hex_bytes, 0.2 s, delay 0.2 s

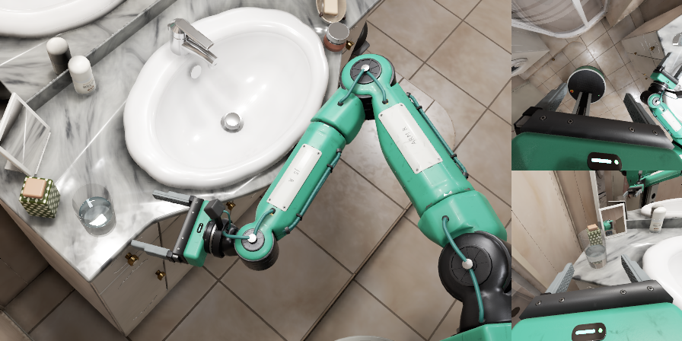R -83 999 350, -92 26 29, 30 0 95, 92. L 29 724 -2, 0 100 0, -8 0 100, 110. Camera 1102, 10 90 42, 99 -11 0

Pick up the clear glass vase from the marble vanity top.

8057F9A0380080080029E800801800800800800000
